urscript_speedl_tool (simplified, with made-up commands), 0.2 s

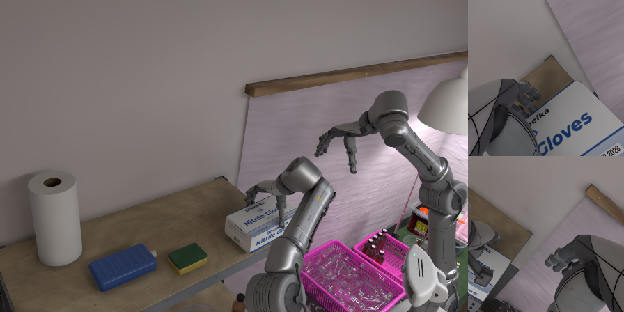R 363 532 1021, 0 100 0, -63 0 78, 104, tips 9 -10 133, 25 112 135, 7 113 135, -11 113 131. L 187 724 1000, 0 100 0, 63 0 -78, 104, tips 7 21 127, 25 -131 123, 8 -110 132, -11 -109 129. Camera 805, 5 47 88, 99 -11 0

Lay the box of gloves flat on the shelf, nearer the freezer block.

right: speedl(in_tool([0.001, 0.004, 0.001, 0.00, 0.00, 0.00]), a=5)
right: rq_move(0)
right: set_thumb([0.000, 0.000, 0.000])
right: set_index([0.000, 0.000, 0.000])
right: set_middle([0.000, 0.000, 0.000])
right: set_ring([0.000, 0.000, 0.000])
left: speedl(in_tool([-0.001, -0.003, 0.001, 0.00, 0.00, 0.00]), a=5)
left: rq_move(0)
left: set_thumb([0.000, 0.000, 0.000])
left: set_index([0.000, 0.000, 0.000])
left: set_middle([0.000, 0.000, 0.000])
left: set_ring([0.000, 0.000, 0.000])
